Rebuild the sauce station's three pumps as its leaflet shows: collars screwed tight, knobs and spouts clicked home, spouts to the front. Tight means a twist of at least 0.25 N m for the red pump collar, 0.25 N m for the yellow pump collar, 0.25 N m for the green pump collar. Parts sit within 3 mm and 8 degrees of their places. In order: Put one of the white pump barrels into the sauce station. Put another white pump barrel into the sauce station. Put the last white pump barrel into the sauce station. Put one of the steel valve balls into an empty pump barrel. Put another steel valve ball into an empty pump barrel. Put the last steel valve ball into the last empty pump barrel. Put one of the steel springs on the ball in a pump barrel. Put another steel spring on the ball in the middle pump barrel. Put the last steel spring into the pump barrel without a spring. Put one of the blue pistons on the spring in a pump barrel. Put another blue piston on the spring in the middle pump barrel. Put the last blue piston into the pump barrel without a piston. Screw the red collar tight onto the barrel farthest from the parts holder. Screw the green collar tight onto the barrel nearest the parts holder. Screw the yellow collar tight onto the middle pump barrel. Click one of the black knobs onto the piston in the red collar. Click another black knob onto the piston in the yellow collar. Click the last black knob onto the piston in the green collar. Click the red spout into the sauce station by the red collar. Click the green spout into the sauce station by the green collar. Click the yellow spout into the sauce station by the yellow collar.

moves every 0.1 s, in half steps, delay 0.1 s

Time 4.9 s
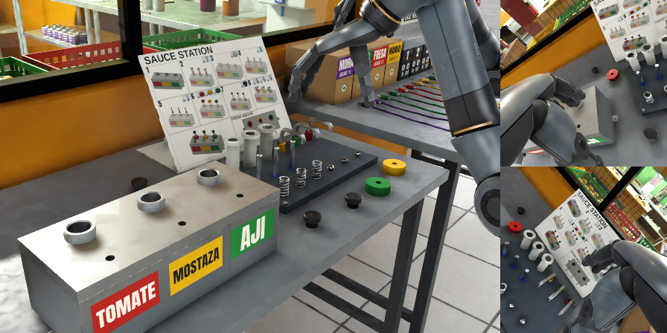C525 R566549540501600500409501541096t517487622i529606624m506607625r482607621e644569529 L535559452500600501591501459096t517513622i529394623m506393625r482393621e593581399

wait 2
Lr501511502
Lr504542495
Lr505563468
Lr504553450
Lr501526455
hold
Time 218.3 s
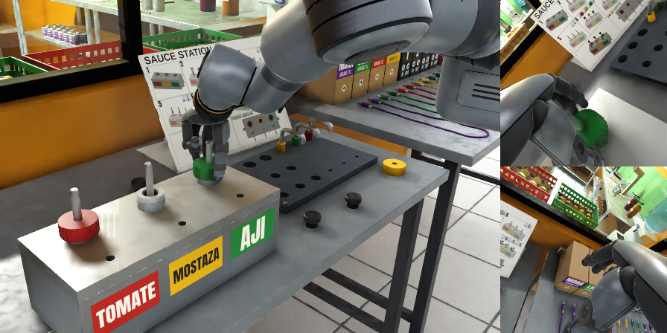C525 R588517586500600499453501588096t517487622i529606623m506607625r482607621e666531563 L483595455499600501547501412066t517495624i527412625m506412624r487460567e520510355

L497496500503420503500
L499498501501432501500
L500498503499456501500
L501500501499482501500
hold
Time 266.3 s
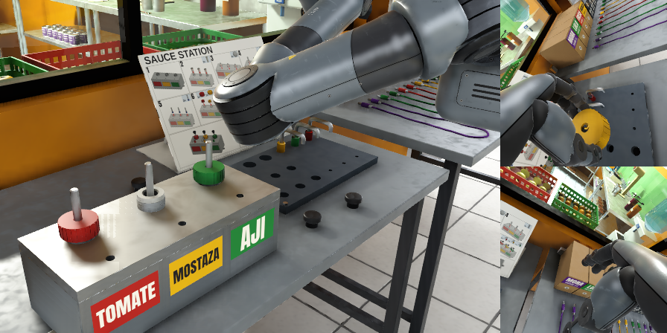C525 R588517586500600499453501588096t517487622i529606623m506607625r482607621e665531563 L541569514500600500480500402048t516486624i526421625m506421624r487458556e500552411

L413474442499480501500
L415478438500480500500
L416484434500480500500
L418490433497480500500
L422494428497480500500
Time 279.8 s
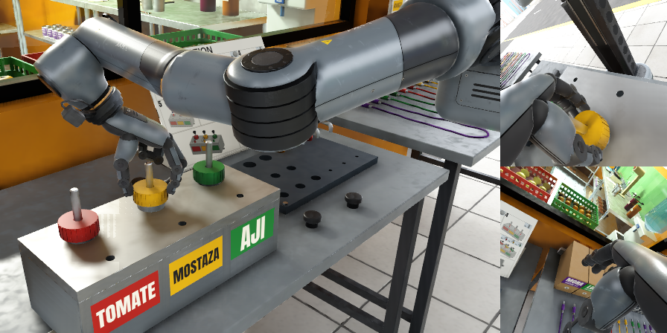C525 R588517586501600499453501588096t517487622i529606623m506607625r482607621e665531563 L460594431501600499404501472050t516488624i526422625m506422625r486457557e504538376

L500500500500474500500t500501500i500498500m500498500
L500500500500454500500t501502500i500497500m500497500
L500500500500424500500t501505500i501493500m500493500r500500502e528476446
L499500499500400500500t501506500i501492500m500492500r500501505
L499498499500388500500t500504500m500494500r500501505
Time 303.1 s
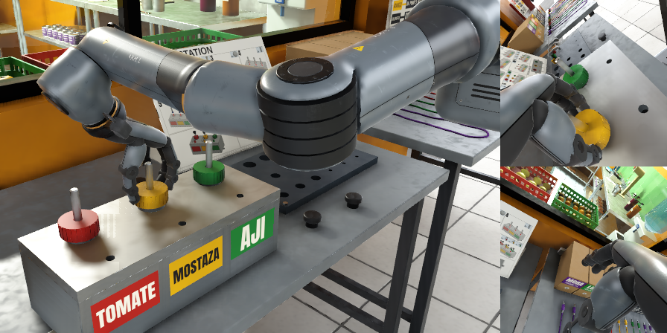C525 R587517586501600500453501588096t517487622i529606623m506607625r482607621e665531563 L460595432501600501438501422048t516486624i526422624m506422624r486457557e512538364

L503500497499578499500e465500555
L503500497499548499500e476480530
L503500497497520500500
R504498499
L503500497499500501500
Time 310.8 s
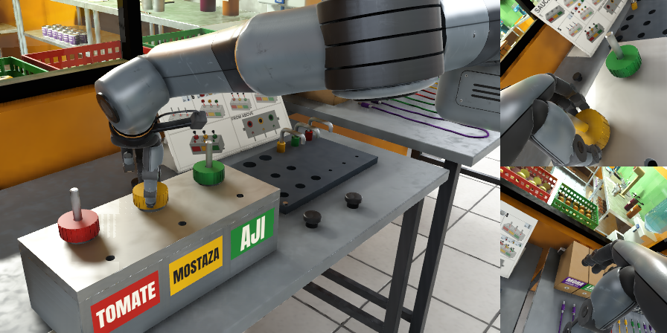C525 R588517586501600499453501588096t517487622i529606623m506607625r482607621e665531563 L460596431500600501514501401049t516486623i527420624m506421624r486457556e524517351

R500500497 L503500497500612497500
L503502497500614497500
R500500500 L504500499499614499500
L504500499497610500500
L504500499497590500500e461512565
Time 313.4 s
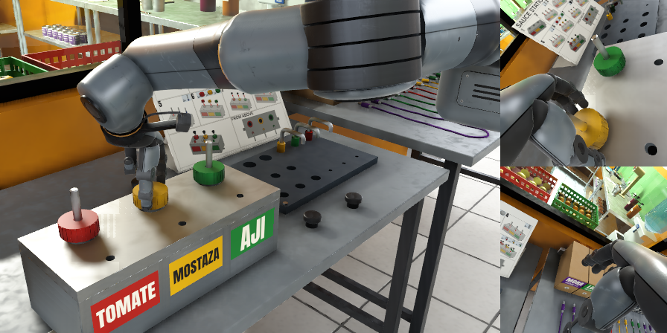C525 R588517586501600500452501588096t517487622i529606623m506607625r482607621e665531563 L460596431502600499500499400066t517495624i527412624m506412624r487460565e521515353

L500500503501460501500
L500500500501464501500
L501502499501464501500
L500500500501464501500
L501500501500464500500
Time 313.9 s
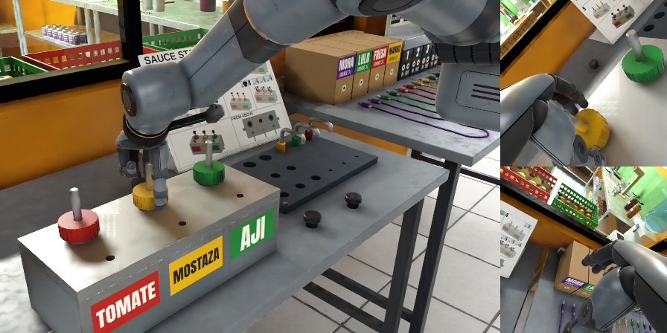C525 R588517586501600499453501588096t517487622i529606623m506607625r482607621e665531563 L460596431501600501549500413066t517495624i527412624m506412624r487460566e523499356

L500500500500464500500
R499500499 L500500500501466501500
R499500499 L500500500501466501500
R500500500 L500500503501464501500
R501500501 L500498503501464501500
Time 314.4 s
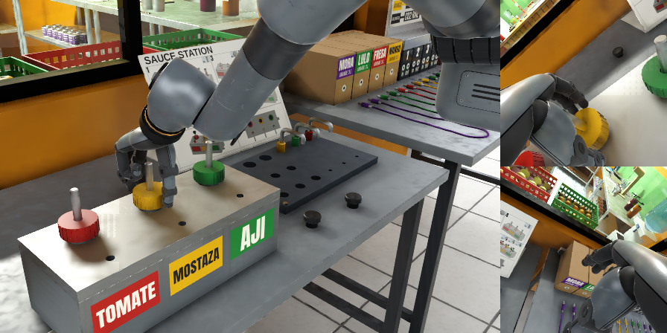C525 R588517586501600499453501588096t517487622i529606623m506607625r482607621e665531563 L461596431500600501574500433066t517495624i527412624m506412624r487460566e524496357

L499498501500454500500
L499500501501426499500
L500500500501408501500
L500498500500418500500
L501500499500442500500
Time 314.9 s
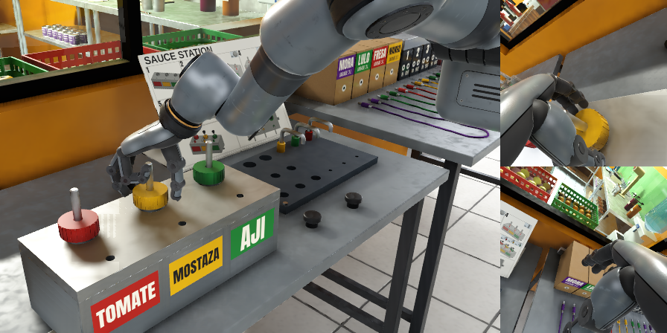C525 R588517586500600499453501588096t517487622i529606623m506607625r482607621e665531563 L460596432499600502599501484066t517495624i527412624m506412624r487460566e522507354

L503500500497472500500
L503500500497492500500
hold
hold
Lt500496500i500505500m500504500
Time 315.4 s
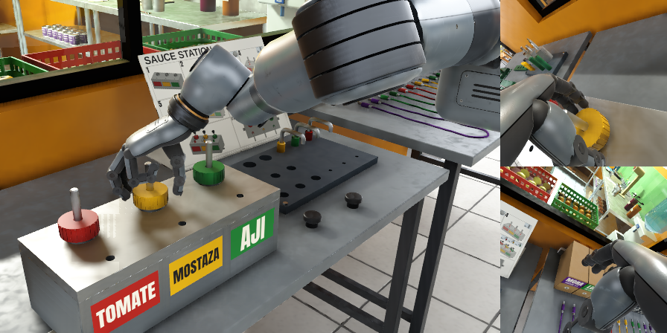C525 R588517586500600499453501588096t517487622i529606623m506607625r482607621e665531563 L461595432499600501599501511066t517495624i527412624m506412624r487460566e520519354

Lt500495500i499506500m500505500
Lt500495500m500505500
Lt500495500i499505500m500505500
L500500500t500496500i500501500m500505500
Lt500496500m500505500
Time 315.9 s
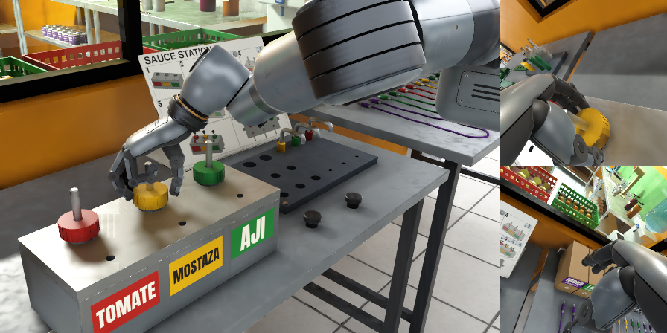C525 R588517586501600499453501588096t517487622i529606623m506607625r482607621e665531563 L461596432499600501599501511054t517489624i527418625m506418624r487460566e520519354

Lt500496500m500499500
Lt500496500m500499500
Lt500494499i500504500m500504499
Lt501482497i499510499m500512497r500500498
Lt502471493i499517498m500518496r500500497
Lt502470493i499517498m500517496
Lt503468492i499518498m500518496r500500497
Lr500500497e506524494
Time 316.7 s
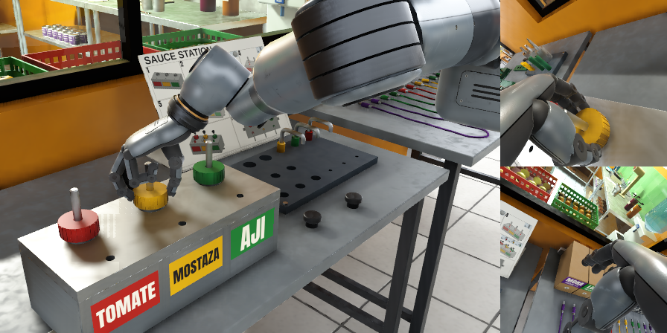C525 R588517586501600499453501588096t517487622i529606623m506607625r482607621e665531563 L461596432499600501599501511047t517484623i527420624m506421624r487460564e520519354

Le510550490
Lr500500497e517564489
Le520572491
Le523574494
Lr500499498e523580503
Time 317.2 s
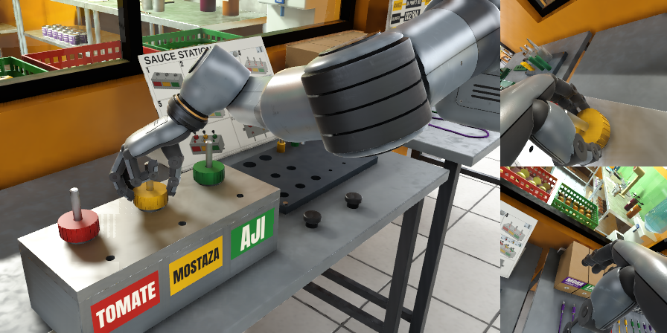C525 R588517586501600500453501588096t517487622i529606623m506607625r482607621e665531563 L460596432499600501599501511047t517484624i527420625m506421624r487460560e523531352

L501500499e527582507
Le528582511
Li499517497r500499499e530580518
L501502499e530578524
L501502499500506500500e533568524
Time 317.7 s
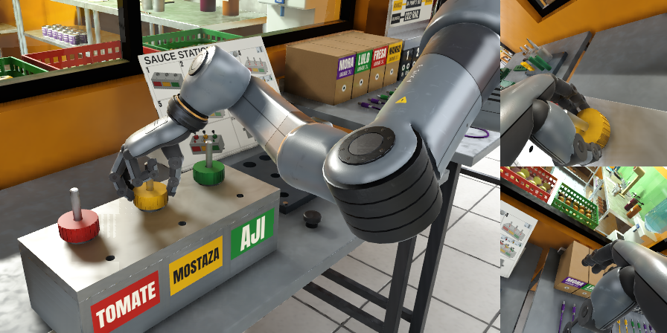C525 R588517586501600499453501588096t517487622i529606623m506607625r482607621e665531563 L460595432499600501599501510047t517484624i527420625m506421625r487458558e530553354

R500500497 L501502496500526500500e533534501
L501502496499552499500
L501502496499578499500
L501502496501596499500
L503502497501602499500
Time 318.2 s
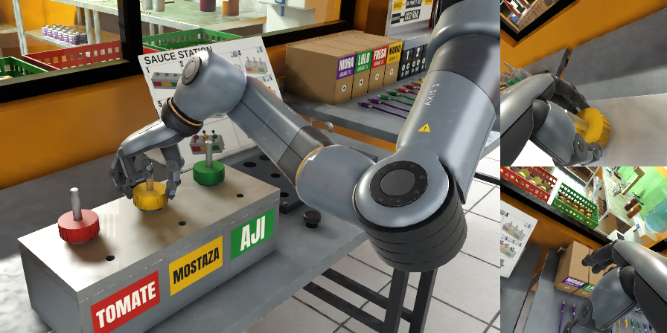C525 R588517586501600499453501588096t517487622i529606623m506607625r482607621e665531563 L460596432500600501597500475047t518484624i527420625m506421624r487458557e538558352

L501502499500604500500
L501504499499602499500e466438495
L501502496500598497500
L500502497500600497500
R500498500 L501502499501602499500
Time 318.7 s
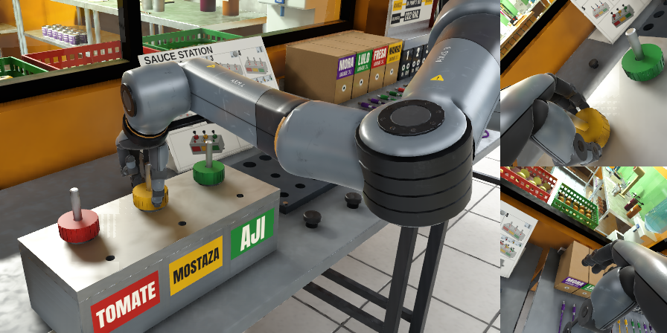C525 R588517586500600499453501588096t517487622i529606623m506607625r482607621e665531563 L460596431500600500537500407047t517484623i527420625m506421625r487458557e532542348

R499498499 L503502497501604499500
L503502497499604499500
R503500500 L503502500499602499500
L503500500499598499500
L503500500499582499500e449496562
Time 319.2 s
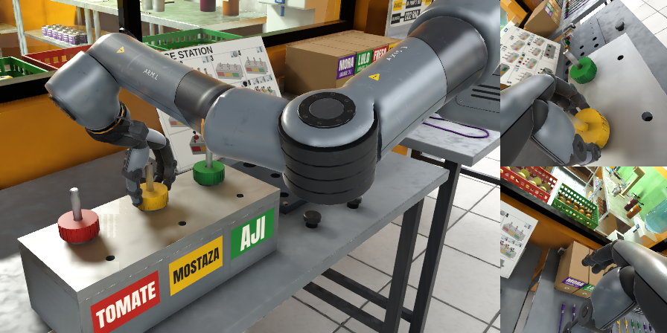C525 R587517586501600500453501588096t517487622i529606623m506607625r482607621e665531563 L460596432501600501445501416047t516484623i527420625m506421625r487458557e516546363

L503500500497564500500
L503500497497550500500e472486534
L503500497497538500500e477478523
L504500496497528500500e483476514
L504500496499522499500t498467491m500515496r500499499e487478510
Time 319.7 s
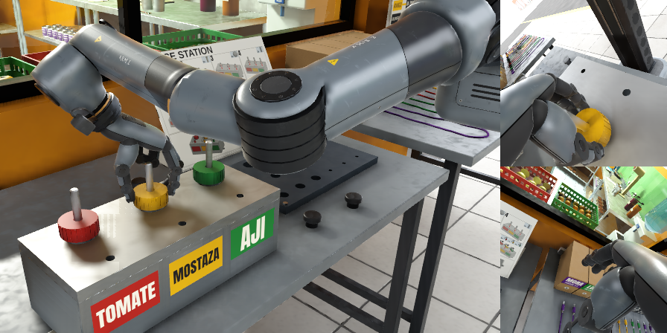C525 R588517586501600499453501588096t517487622i529606623m506607625r482607621e665531563 L460596432501600500409501459047t521485624i526421625m506422624r487458557e506543375

L503502494499518499500
R500498497 L503500491499514501500t495467491e494488503
R500498497 L503500491499510501500e497490500
hold
hold
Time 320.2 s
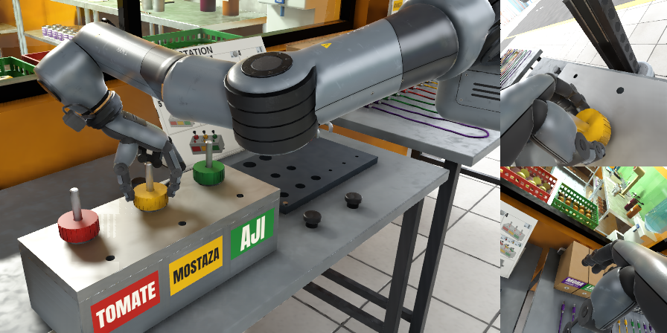C525 R588517586501600499453501588096t517487622i529606623m506607625r482607621e665531563 L460596432501600500404500471047t521485624i526421625m506422625r486457556e504540377

Lt495467491i499515497
R503500500 L503500497t497478496i500510499m500511498
Lt499495500i500502500m500503500
Lt500501500i500499500m500499500
Lt500501500i500498500m500498500
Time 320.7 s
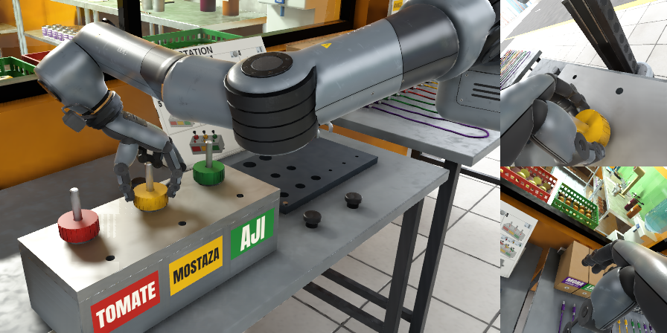C525 R588517586501600499453501588096t517487622i529606623m506607625r482607621e665531563 L460596432501600500404501471048t521486624i526421625m506422625r486457556e505540377

Lt500501500i500497500m500498500
Lt500501500i500497500m500498500
Lt499507500i501494500m500494500r500501502
Lt497509499i501492500m500491499r500501505
L500500500t497506500i500495500m500494500r500501505
Lt497502500r500501505
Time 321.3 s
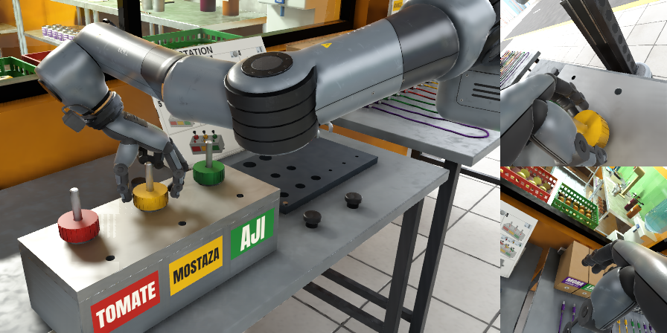C525 R588517586501600499453501588096t517487622i529606623m506607625r482607621e665531563 L460596431501600499404500472063t520493624i527414625m506415625r487458558e504540377

Lr500501505
Lt499499500r500501505
hold
Lr500501502
hold
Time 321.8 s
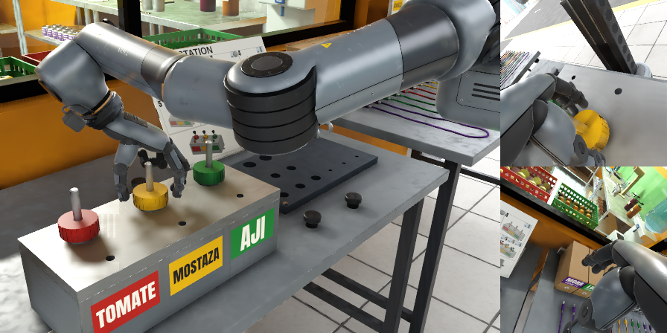C525 R588517586501600499453501588096t517487622i529606623m506607625r482607621e665531563 L460596432501600499404500472067t517495624i527412625m506412625r487459566e504540377

L500494500
L500478500e494478497
L500458500e493462493
L500440500e496466493
L500432506500498500500e494462497
L496432518500488500500e492460503
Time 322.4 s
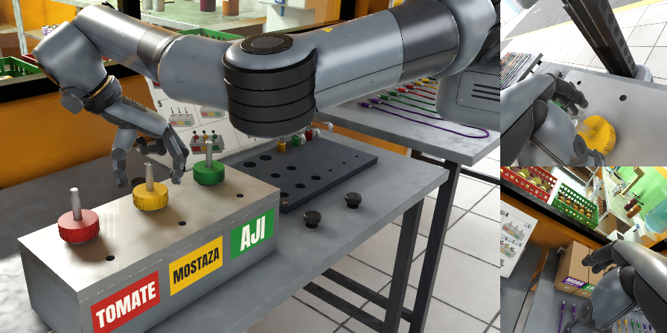C525 R588517586501600499453501588096t517487622i529606623m506607625r482607621e665531563 L460588432500600499404500472067t517495624i527412625m506412625r487460567e504534375

L490450538501474499500e490474510
L482494564501460499500
L476532584500450500500
L475550591500446500500
L476554589500446500500
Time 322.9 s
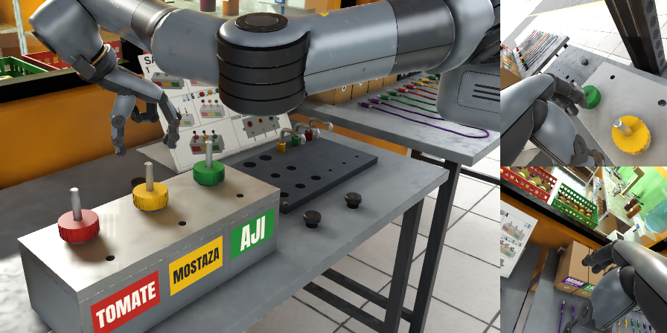C525 R588517586500600500453501588096t517487622i529606623m506607625r482607621e665531563 L457581445501600499415500447067t517495624i527412625m506412625r487460567e501531380

L478554588500446503500
L476554589501446504500
L475554588503446503500
L475556588501446501500
L476556589500446503500
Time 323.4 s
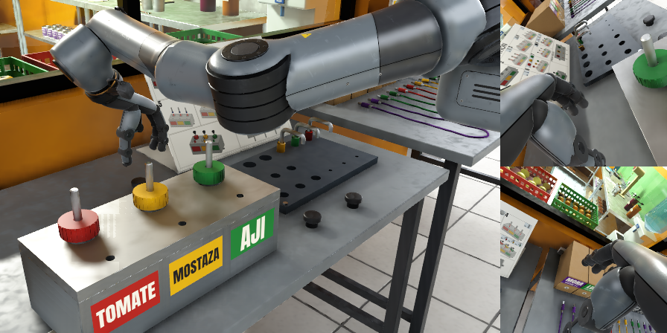C525 R588517586500600500453501588096t517487622i529606623m506607625r482607621e665531563 L450595469501600499452500412067t517495624i527412625m506412625r487460567e499540390

L476554589501444504500
L478554588501444504500
L476554586503446503500
L476552584503450503500
L481548574500454503500
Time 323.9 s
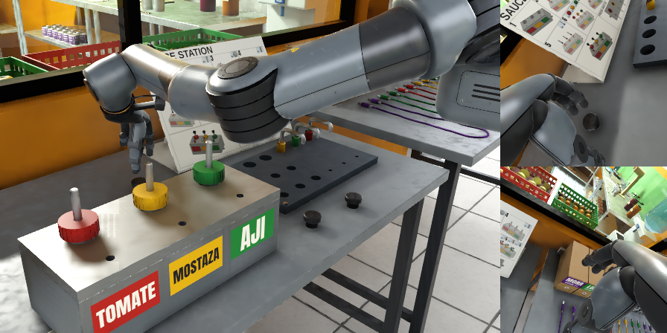C525 R588517586501600500453501588096t517487622i529606623m506607625r482607621e665531563 L444610492501600499501499400067t517495624i527412625m506412625r487460567e499548403

L486536557500466503500
L493522535500478503500
L496510516
hold
L499502499501500501500
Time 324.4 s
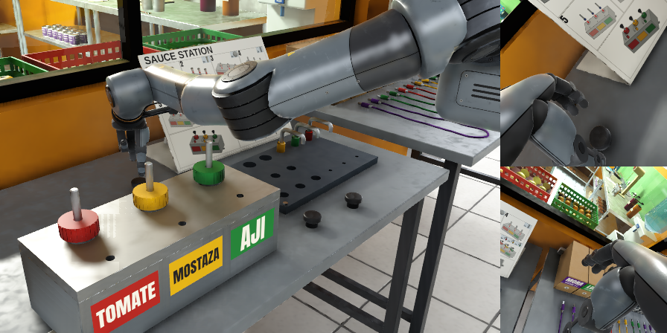C525 R588517586501600499453501588096t517487622i529606623m506607625r482607621e665531563 L440618505501600499527499404067t517495624i527412625m506412625r487460567e500551414

L501502499
hold
hold
L500512500t500497500i500504500m500504500
L499528499500498500500t500496500i500505500m500505500
